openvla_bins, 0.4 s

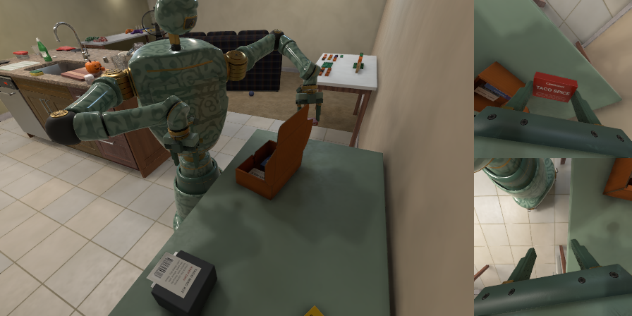R -184 19 820, 4 80 60, 97 11 -22, 69. L 336 -180 1047, 7 96 29, 100 -7 2, 73. Base. Camera 638, -5 -80 -60

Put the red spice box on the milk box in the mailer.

128 128 128 128 128 128 159 69 140 120 132 196 179 161 128 128 128
